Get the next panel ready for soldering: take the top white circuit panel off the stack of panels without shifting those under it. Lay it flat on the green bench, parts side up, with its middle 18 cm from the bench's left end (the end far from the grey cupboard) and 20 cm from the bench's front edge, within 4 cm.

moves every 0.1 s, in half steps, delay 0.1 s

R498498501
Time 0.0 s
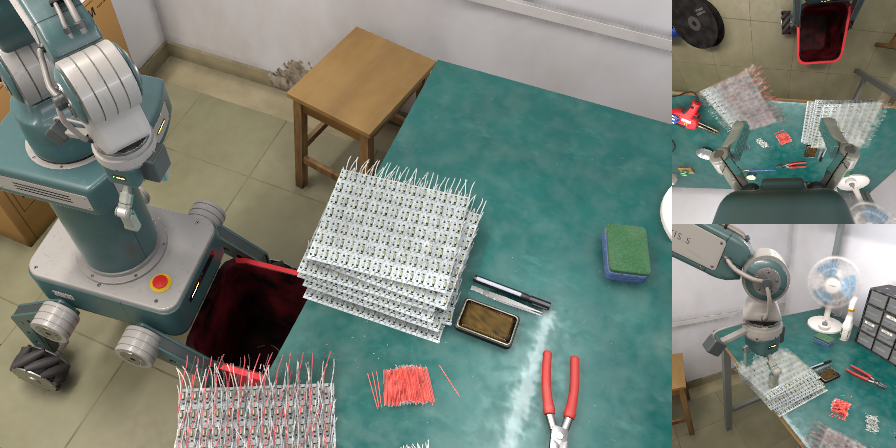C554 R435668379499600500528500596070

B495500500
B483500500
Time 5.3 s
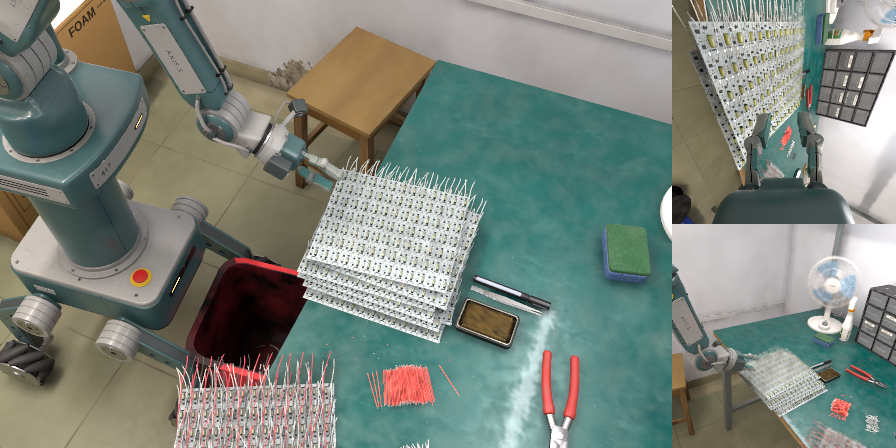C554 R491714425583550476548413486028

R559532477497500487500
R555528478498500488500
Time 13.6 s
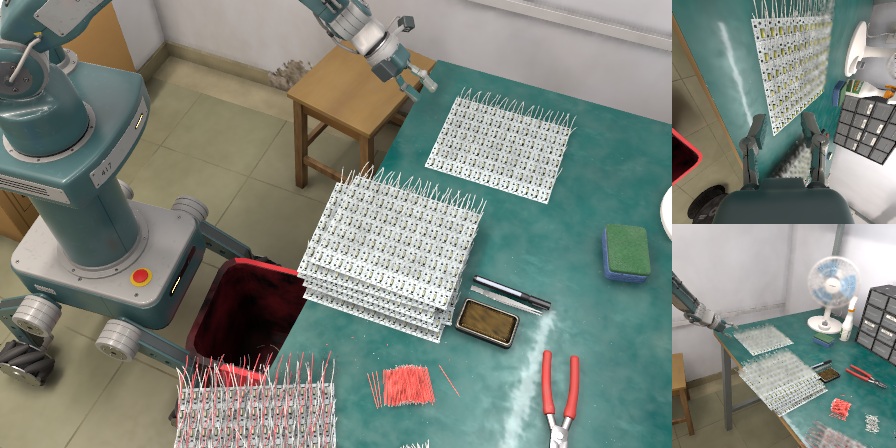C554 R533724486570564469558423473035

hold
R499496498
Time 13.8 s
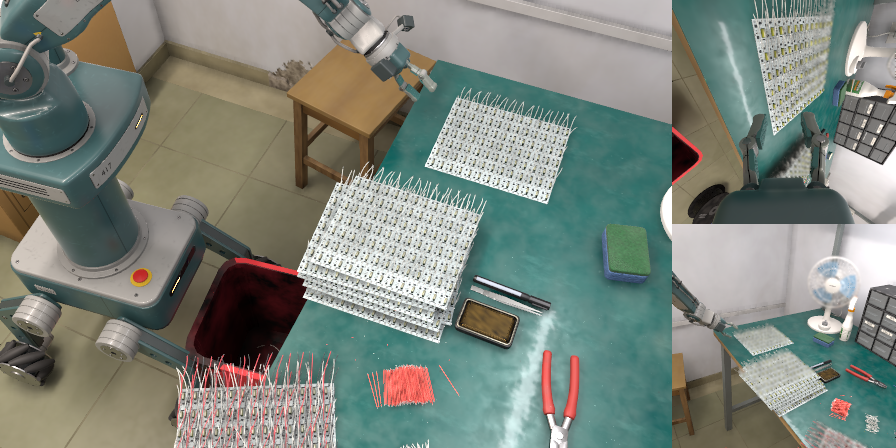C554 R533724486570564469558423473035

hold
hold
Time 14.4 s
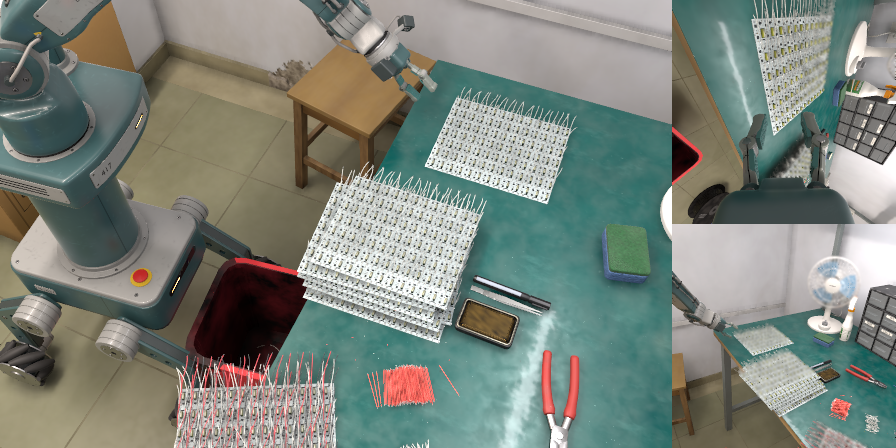C554 R533724486570564469558423473035

done
